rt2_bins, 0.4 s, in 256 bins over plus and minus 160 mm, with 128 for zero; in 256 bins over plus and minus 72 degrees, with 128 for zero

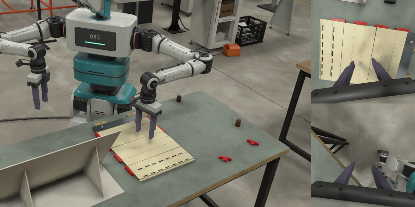R 358 -192 99, 0 0 -100, -100 2 0, 64. L 409 320 72, 0 -1 -100, -47 -88 1, 65. Base. Camera 1725 546 1006, -85 -12 -50, -19 98 8

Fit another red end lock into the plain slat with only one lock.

0 128 128 128 128 128 128 127 125 218 128 128 128 143 126 128 128 128
